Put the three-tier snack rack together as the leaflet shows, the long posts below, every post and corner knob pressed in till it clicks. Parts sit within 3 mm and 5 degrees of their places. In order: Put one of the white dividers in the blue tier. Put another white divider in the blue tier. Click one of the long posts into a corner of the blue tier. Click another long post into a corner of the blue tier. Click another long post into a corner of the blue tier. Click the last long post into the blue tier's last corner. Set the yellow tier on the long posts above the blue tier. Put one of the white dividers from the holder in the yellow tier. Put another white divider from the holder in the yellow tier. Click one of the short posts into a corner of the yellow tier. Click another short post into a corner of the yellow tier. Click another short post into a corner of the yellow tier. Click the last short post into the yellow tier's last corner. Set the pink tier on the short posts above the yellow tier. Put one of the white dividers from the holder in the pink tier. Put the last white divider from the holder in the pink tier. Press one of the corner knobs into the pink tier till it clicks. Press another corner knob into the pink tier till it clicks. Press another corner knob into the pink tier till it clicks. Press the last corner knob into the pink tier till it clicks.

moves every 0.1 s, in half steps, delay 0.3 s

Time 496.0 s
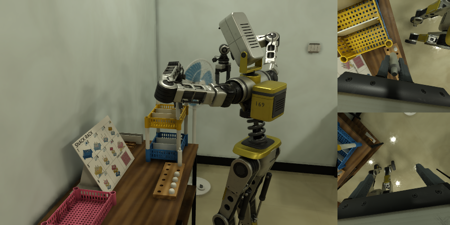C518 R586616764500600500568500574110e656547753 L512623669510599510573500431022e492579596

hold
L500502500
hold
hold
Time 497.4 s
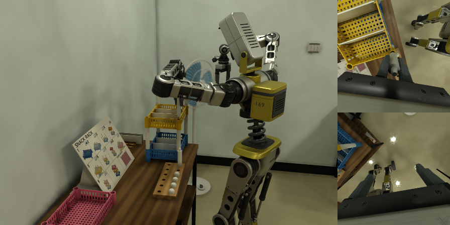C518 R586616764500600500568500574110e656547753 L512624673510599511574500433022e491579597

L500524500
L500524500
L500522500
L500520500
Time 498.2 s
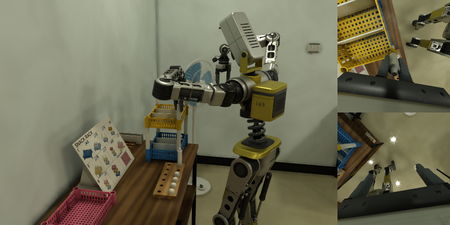C518 R586616764500600500568500574110e656547753 L512631673510599512574501433022e491581597

L500502500499502498524
L500500500
hold
hold
L500492500
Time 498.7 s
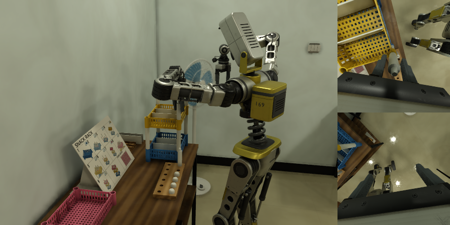C518 R586616764500600500568500574110e656547753 L512631673510599511574500432046e491581597

L500454500
L496414498500496500500e507466499
L480410490503484500500e512468486
L461426480503472500500
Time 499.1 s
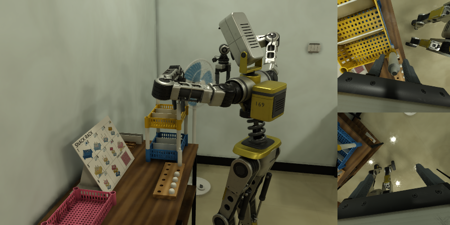C518 R586616764500600500568500574110e656547753 L512626673510599511574500432046e491580597

L445442469503466500500
L436454466503466500500
L431474460503466500500
L430494453503466500500
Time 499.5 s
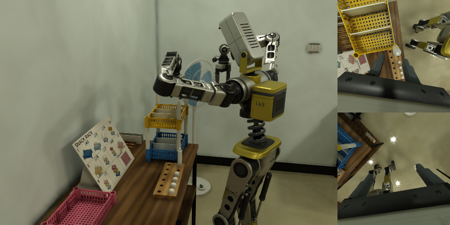C518 R586616764500600500568500574110e656547753 L504609669508599515585501447046e494576592

L434514448503466500500
L443532446503466500500
L457548448503466500500
L469562453504466502500
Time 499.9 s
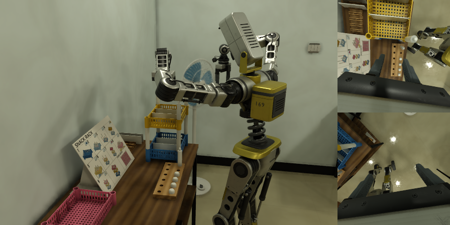C518 R586616764500600500568500574110e656547753 L489607659504598519596502471046e497580582

L487572464504464502500
L503578475503464500500
L516582488503466500500
L526582498503466500500
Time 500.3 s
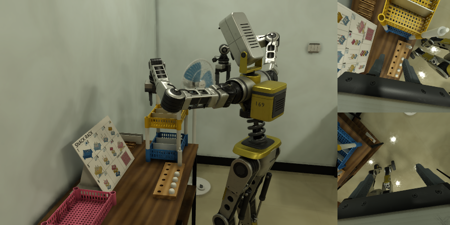C518 R586616764500600500568500574110e656547753 L482620649498597522600503498046e503589571

L534578504503466500500
L537576509503466500500
L540574512503466500500
L541572516503466500500
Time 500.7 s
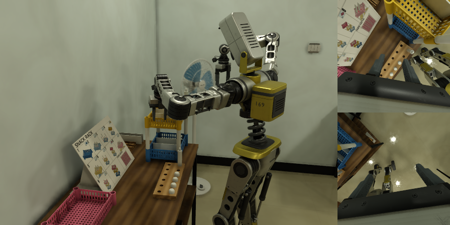C518 R586616764500600500568500574110e656547753 L488638648491597523597503524046e508594565

L543570520503466500500
L546570520504464499500
L546568520506464501500e466500541
L547568522504466502500e456500557
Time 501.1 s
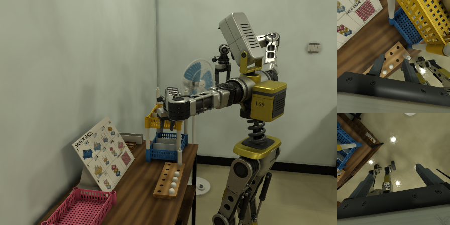C518 R586616764500600500568500574110e656547753 L497654651485596522587503549046e506595567

L547566524503466500500e451508571
L543560522503466500500
L527536515503478500500
hold
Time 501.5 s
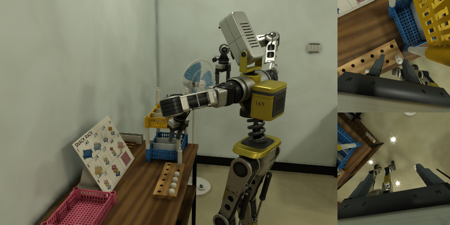C518 R586617764500600500568500574110e656547753 L507670656479596520572501570046e497596580

L500500500
hold
hold
hold
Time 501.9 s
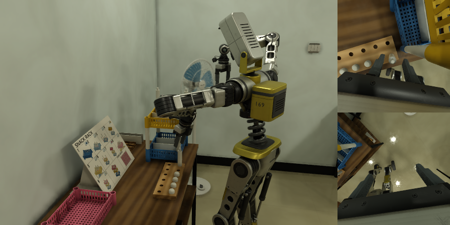C518 R586616764500600500568500574110e656547753 L511674658477595519565500576046e493598586

hold
L499498498
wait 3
L501534502
L501566502
